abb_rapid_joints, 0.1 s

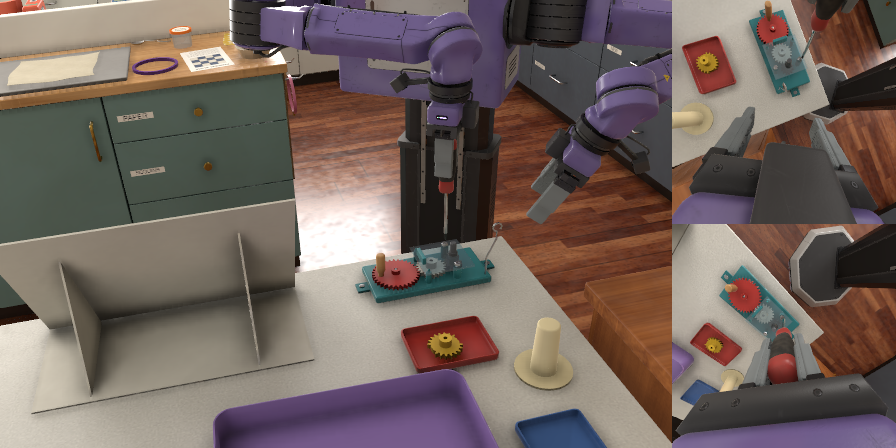R joints 99 -3 87 94 -46 -106 36, 339 130 202, -3 -2 -100, -100 -7 3, 30. L joints 103 104 71 134 -48 -84 -33, 345 290 168, 6 -49 -87, -99 -12 1, 80. Torso joints 771. Base. Camera 1338 429 730, -76 -39 -52, -43 90 -6
T_ROB_R: MoveAbsJ [98.6,-3.2,87.2,94.0,-46.4,-105.7,35.8], vmax, fine, tool0;
T_ROB_R: g_MoveTo 29.7;
T_ROB_L: MoveAbsJ [103.1,104.1,70.8,133.6,-48.0,-83.8,-33.2], vmax, fine, tool0;
T_ROB_L: g_MoveTo 79.7;
Set_torso [771.4];
Set_base [0.0,0.0,0.0];

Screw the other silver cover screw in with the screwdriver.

T_ROB_R: MoveAbsJ [91.3,-3.8,92.7,94.2,-49.7,-115.5,1.8], vmax, fine, tool0;
T_ROB_R: g_MoveTo 20.2;
